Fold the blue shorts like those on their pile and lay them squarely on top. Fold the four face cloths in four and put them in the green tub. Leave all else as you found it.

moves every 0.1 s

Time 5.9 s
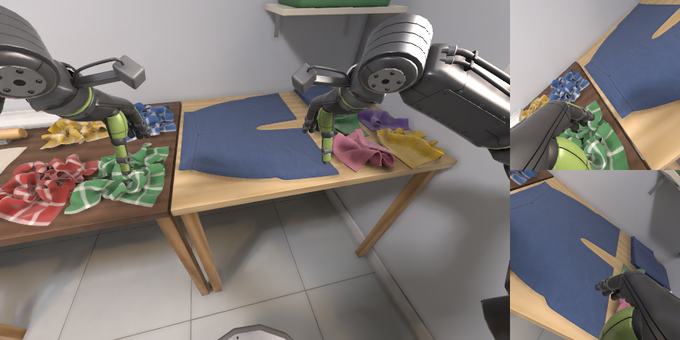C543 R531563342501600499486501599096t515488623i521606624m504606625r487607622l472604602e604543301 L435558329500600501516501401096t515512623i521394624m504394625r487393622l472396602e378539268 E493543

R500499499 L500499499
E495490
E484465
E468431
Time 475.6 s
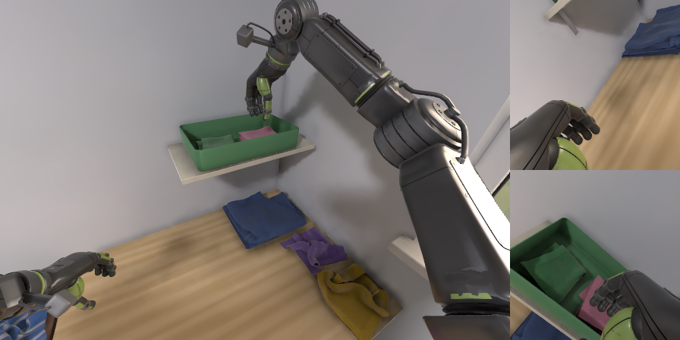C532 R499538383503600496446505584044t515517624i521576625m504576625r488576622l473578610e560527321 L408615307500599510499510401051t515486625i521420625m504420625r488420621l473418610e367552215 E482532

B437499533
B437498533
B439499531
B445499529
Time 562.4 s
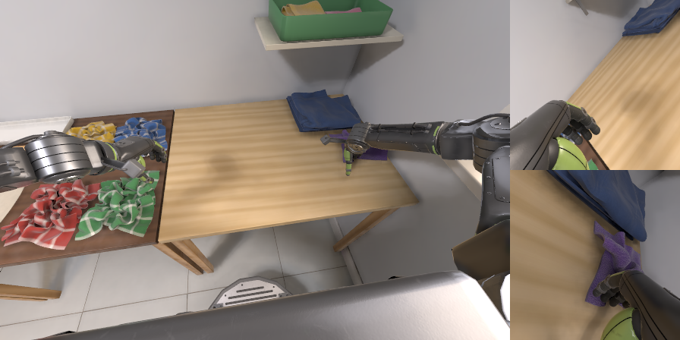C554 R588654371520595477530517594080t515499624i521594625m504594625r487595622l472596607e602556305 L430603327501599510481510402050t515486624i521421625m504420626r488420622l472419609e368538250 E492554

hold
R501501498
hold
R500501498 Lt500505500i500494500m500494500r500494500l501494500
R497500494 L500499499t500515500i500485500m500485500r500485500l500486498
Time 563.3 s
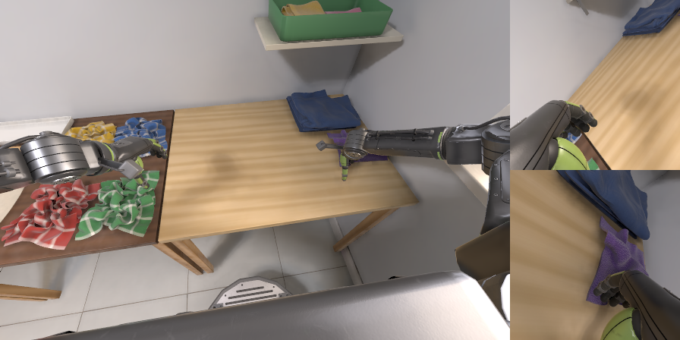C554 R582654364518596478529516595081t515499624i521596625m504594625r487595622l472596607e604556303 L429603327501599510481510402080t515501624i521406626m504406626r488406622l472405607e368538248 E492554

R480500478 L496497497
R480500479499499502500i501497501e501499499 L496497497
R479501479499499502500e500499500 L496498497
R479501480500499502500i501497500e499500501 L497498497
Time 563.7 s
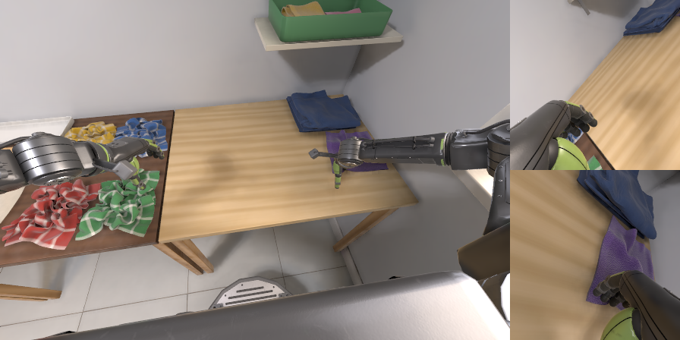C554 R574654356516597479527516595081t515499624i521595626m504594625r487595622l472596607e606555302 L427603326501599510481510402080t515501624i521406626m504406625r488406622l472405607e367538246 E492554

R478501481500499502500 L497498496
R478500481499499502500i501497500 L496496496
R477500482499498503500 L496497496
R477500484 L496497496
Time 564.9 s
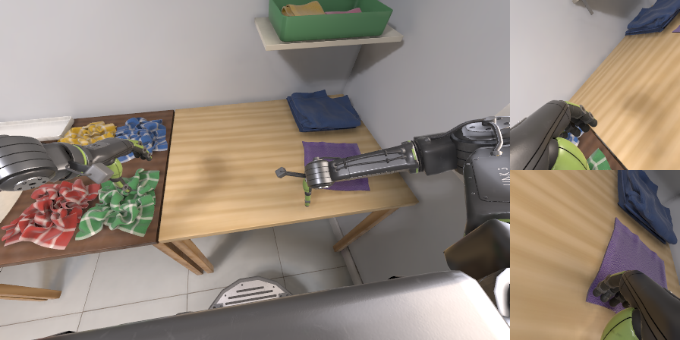C554 R543654338509598481522516596081t515499624i521595625m504594625r487595622l472596607e597560308 L421599321502599510481511402080t515501624i521406626m504406625r488406622l472405607e365540236 E492554

R474500488i501499501 L495496495
R474501490499499502500e482504511 L495496496
R474501491 L495496496
R474501492499499502500i501498500 L495496496
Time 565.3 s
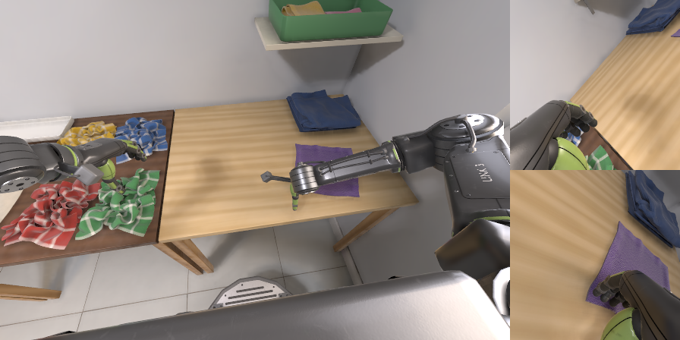C554 R532654334508598482521516596081t515499624i521595626m504594625r487595622l472596607e590562312 L418598320502599510481510402080t515501624i521406626m504406625r488406622l472405607e365542233 E492554

R473501494 L496496496
R474501496499500502500 L496496495
R474501497 L496496495
R473501499499499501500e477504509 L496496496
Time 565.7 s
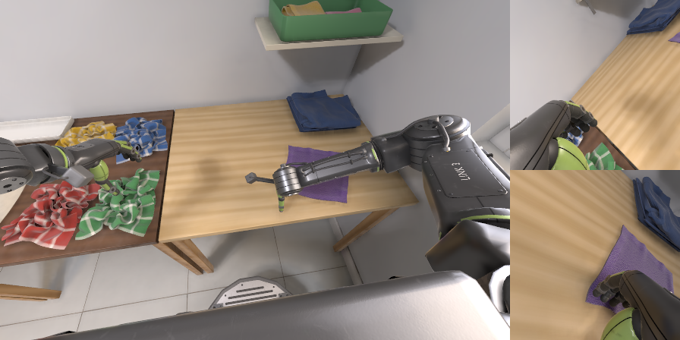C554 R520654333506598482521516596080t515499624i521594626m504594625r487595622l472596607e582565316 L416597318502599510481511402080t515501624i521406626m504406625r488406622l472405607e365543229 E492554

R473501501499499501500e476502509 L496496496
R472501503500499502500 L495496496
R472501503 L496496496
R473500504 L496496496
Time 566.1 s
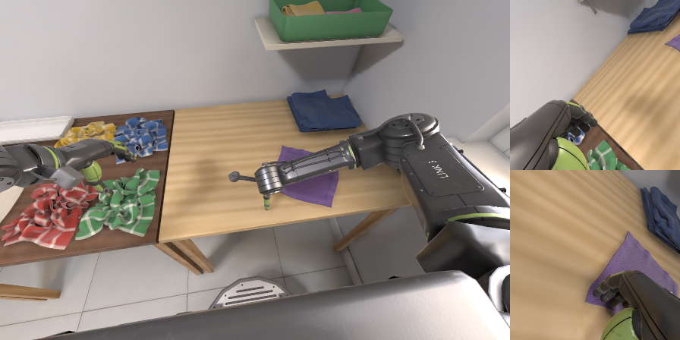C554 R508654335505598483520516597080t515499624i521594626m504594625r487595622l472596607e572567319 L414595317502599510481510402080t515501624i521406626m504406625r488406622l472405607e365544226 E492554

R474500505499499502500i501500500 L496496496
R474501506 L497496496
R474501506m500501500e475501504 L497496496
R474500506500499502500 L497497497
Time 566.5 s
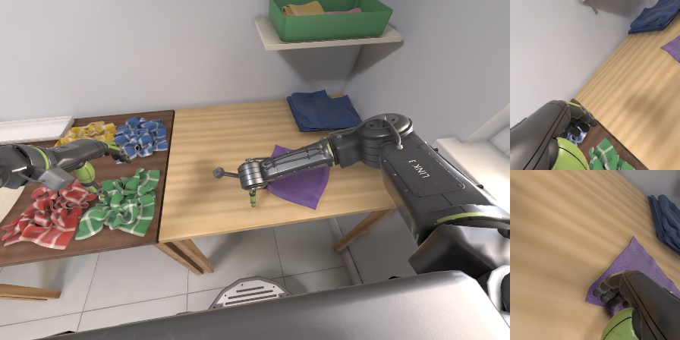C554 R497654337503598482519517597080t515499624i521594625m504594625r487595622l472596607e562569320 L412594315502599510481511402080t515501624i521406626m504406625r488406622l472405607e365546223 E492554

R474500506 L497497497
R475501507 L498496497
R476501507i501500500 L498496497
R476500508500499501500m500502501 L498497497
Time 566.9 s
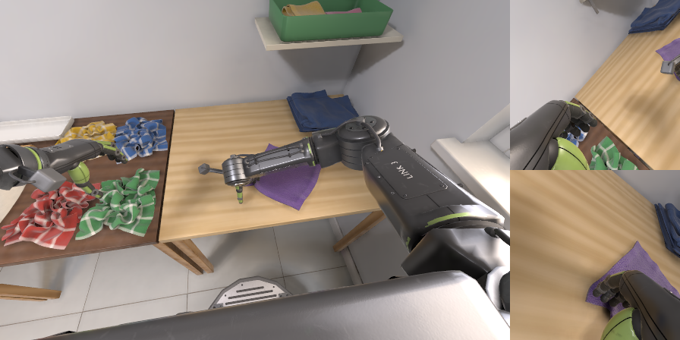C554 R486654341502598483519516597080t515499624i521594625m504594625r487595622l472596607e552570320 L411593314502599510481510402080t515501624i521406626m504406625r488406622l472405607e365547221 E492554

R476500509 L498497497
R476501510 L499497497
R476501511499499501500i501500500e475501497 L499497497
R477500511 L499497497
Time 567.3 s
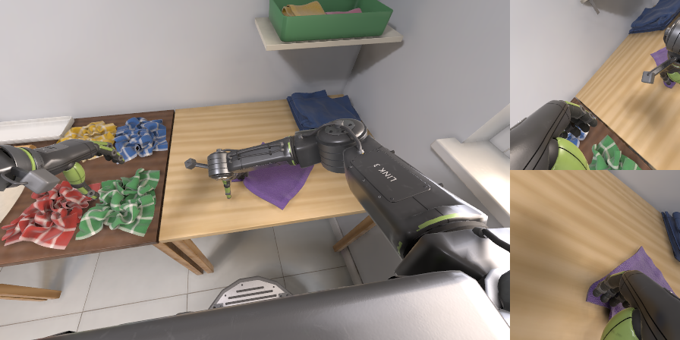C554 R475654345502598483518517597080t515499624i521594625m504594626r487595622l472596607e542571319 L410593313502599510481511402080t515501624i521406626m504406625r488406622l472405607e365547219 E492554

R477500512500499501500i501501500 L499497497
R476501514 L499498497
R477501515m500502500e476512489 L499497497
R478500515500499501500i501500500e476515487 L499497498
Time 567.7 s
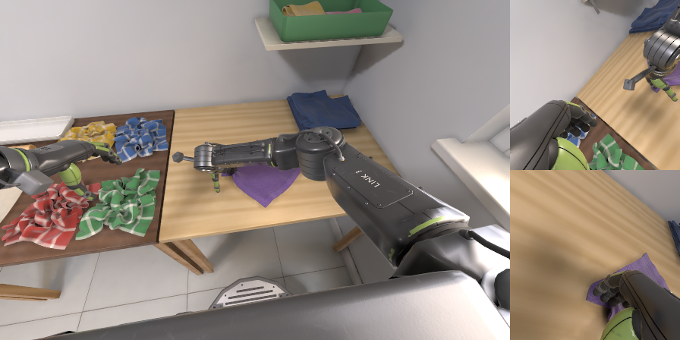C554 R464654351502598483517517597081t515499624i521595625m504594626r487595622l472596607e531574316 L409592312502599510481510402080t515501624i521406626m504406625r488406622l472405607e366548218 E492554

R479501515e474513485 L500497498
R483501512e475509487 L500498498
R489501508m501502499e481505490 L500498498
R494501504
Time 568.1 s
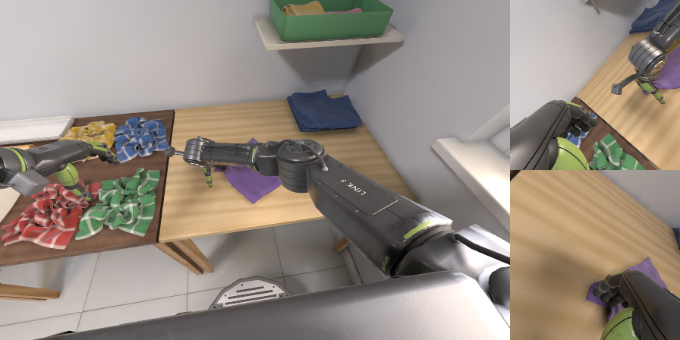C553 R457654356501599483517517597081t515499624i521595625m504594625r487595622l472596607e522577311 L408591312502599510481510402080t515501624i521406626m504406625r488406622l472405607e366549217 E492554

hold
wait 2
Ri501499501m500501501
hold
L502499500
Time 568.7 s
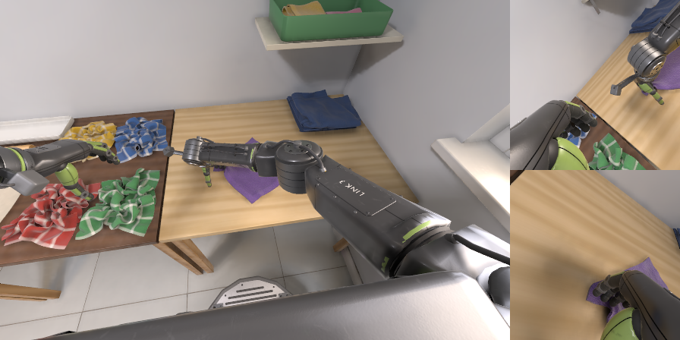C554 R457654356501599483517516597081t515499624i521594626m504595625r487595622l472596607e520578310 L408591312502599510481510402080t515501624i521406626m504406625r488406622l472405607e366549217 E492554

hold
Rm500501500
hold
hold
R502492499i501500499e505501500 L503501500
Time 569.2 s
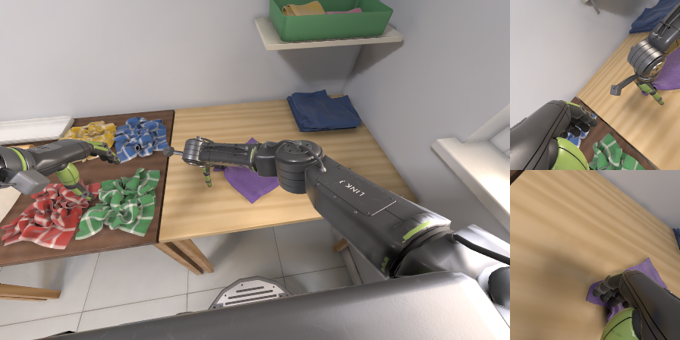C554 R457654356501599484517516597081t515499624i521594626m504594625r487595622l472596607e520578310 L409591312502599510481510402080t515501624i521406626m504406625r488406622l472405607e366548217 E492554

R502483499500499501500e508500504 L506504502501498500500
R503479500501497501500i500500499m499500500 L510507505500496500500
R505478500502494501500i499501500m500499500 L514511506500493500500
R511482503503490501500 L518514508500491500500
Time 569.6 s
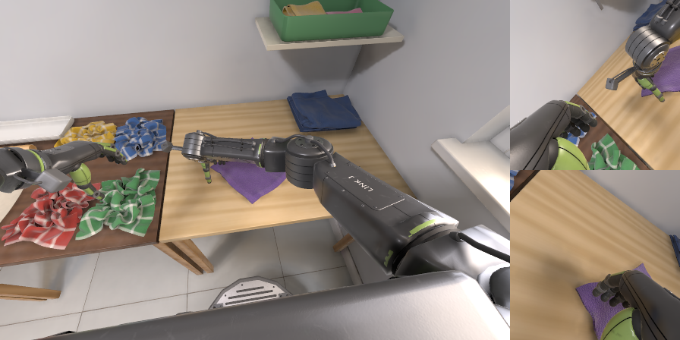C554 R458646356501599485512515598081t515499624i522594625m504595625r487595622l472596607e526576313 L412595314502599510487510401080t515501624i521406626m504406625r488406622l472405607e366546222 E492554

R517486507503487502500 L521515511499490500500
R524489510502486502500 L523516513499489499500
R529490512502486502500 L525518514499489499500e507485547
R533491514503486502500 L526519514499489500500e512486553
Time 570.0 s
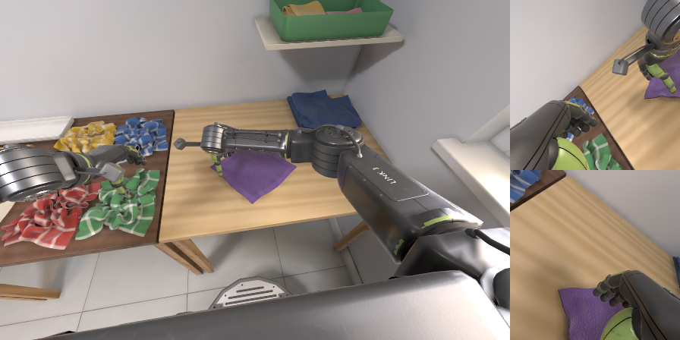C554 R467641361501599489492511599081t515499624i521595625m504595625r487595622l472596607e542574318 L421603320502600509503509400080t515501624i521406626m504406625r488406622l472405607e367540240 E492554

R535492515503485503500 L527518515500489500500
R536493516503485503500 L529519515500489499500
R535495515503486502500 L529519515500489499500
R531496514503486502500 L528519515500489499500
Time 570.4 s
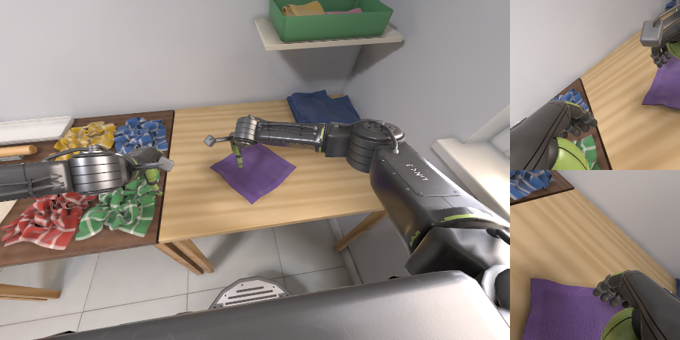C554 R481640368499600494469506595081t515499624i521595625m504595625r487595622l472596607e560572319 L433612327501600508519508402080t515501624i521406626m504406625r488406622l472405607e374540263 E492554

R527497513502487502500e527493498 L527518515499489499500e529507545
R524498511502489502500e521493498 L526517514499489499500e532508540
R522498510501491502500 L526516513500490500500e530510536
R520498510501492502500 L526516514500491500500
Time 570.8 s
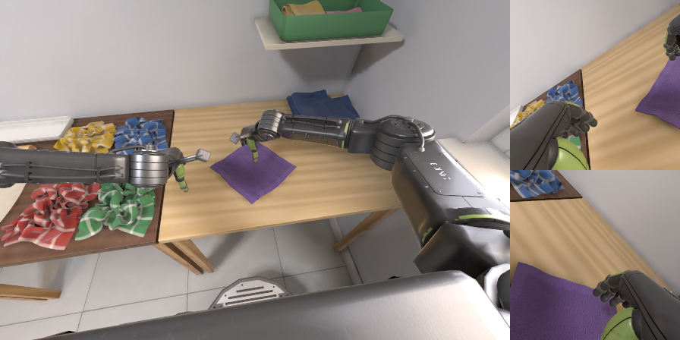C554 R492639374497600496453503588081t515499624i521595625m504595625r487595622l472596607e570569318 L444620334501600507535506407080t515501624i521406626m504406625r488406622l472405607e386543281 E492554

R519499510501492501500 L525517514500491499500
R519499509501492501500 L525516514500491499500
R518499509501492501500 L525517513500491499500
R518500509501492501500 L525516514501491499500e532515520
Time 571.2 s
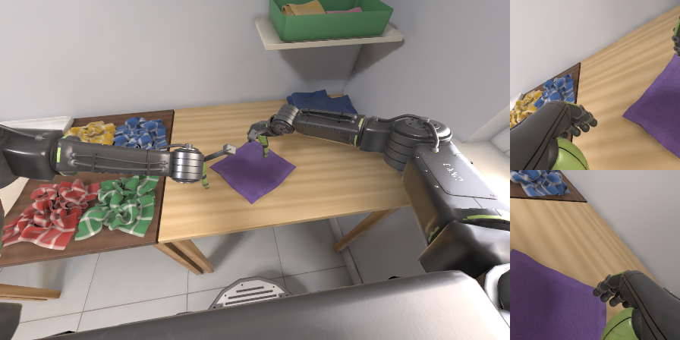C554 R500639379496600497442501582081t515499624i521595625m504595625r487595622l472596607e575568317 L455627341502600507548505412080t515501624i521406626m504406625r488406622l472405607e399551292 E492554

R516501508501492502500 L525516514501492499500e534515518
R516501508501492502500 L525516514500492499500e533516515
R514501508501492501500 L526516514500491499500
R513502507500491501500 L525515514500491499500
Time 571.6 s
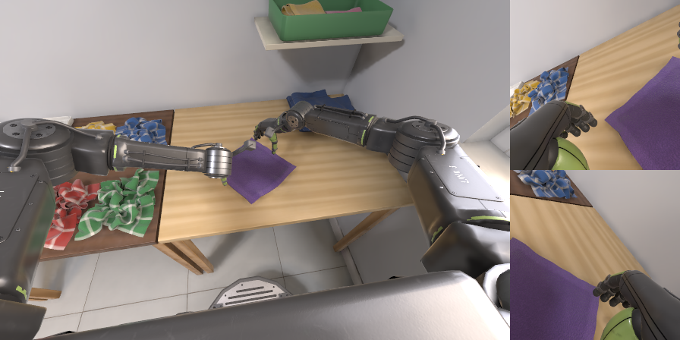C554 R506640383494600497433498574081t515499624i521595625m504595625r487595622l472596607e577569315 L466635348502600507559504419080t515501624i521406626m504406625r488406622l472405607e414558299 E492554

R512502506501492501500 L524514513500491499500
R509502505501494500500 L520512510500493499500
R506501503501495500500 L514509507500495500500
R502500500 L506503503501497500500
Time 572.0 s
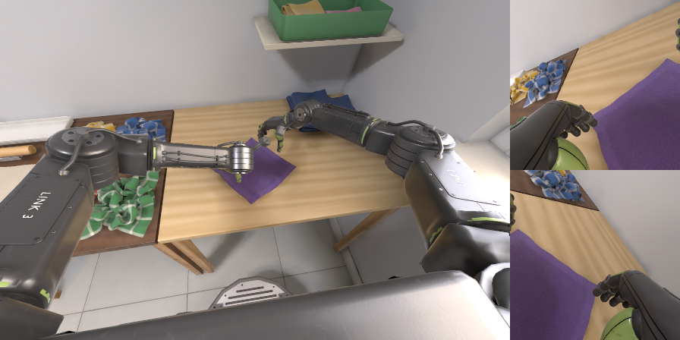C554 R510641385493600497425497567081t515499624i521595625m504595625r487595622l472596607e577572315 L474641353502600506568503426080t515501624i521406626m504406625r488406622l472405607e426564302 E492554

R499499499500499500500 L501500500
hold
hold
R500499498
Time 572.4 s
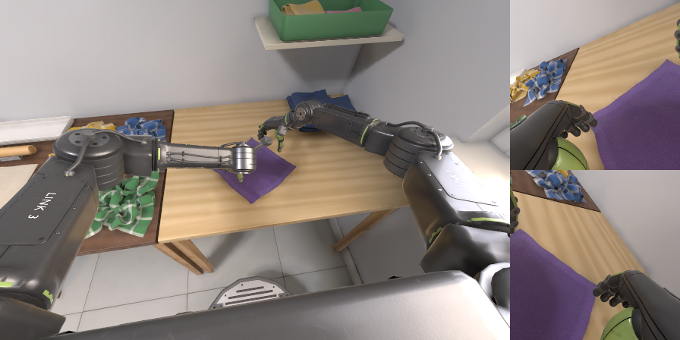C554 R510641386493600497425497566081t515499624i521595625m504595625r487595622l472596607e577572315 L475641353503600507568504427080t515501624i521406626m504406625r488406622l472405607e427565302 E492554

hold
L499498499
L498498499
hold
